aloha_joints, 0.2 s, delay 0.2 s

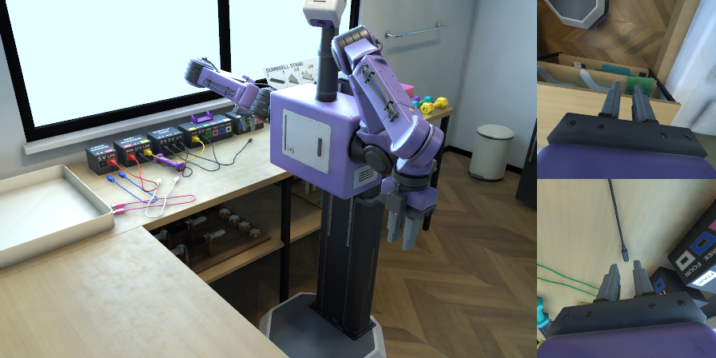R joints 125 59 -102 105 100 -66 -1, -161 -651 70, -17 -12 -98, 55 -84 0, 26. L joints 160 -14 -57 114 49 -81 -41, 330 486 277, 0 0 -100, 0 100 0, 24. Torso joints 682. Base. Camera 1034 917 801, -57 -69 -45, -77 64 0
[2.800, -0.239, -0.995, 1.987, 0.851, -1.421, -0.724, 0.25, 2.179, 1.037, -1.782, 1.828, 1.743, -1.160, -0.010, 0.28, 0.682, 0.000, 0.000, 0.000]

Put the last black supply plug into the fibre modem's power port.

[2.801, -0.240, -0.995, 1.987, 0.851, -1.423, -0.722, 0.25, 2.183, 1.044, -1.767, 1.825, 1.737, -1.136, -0.019, 0.28, 0.681, 0.000, 0.000, 0.000]
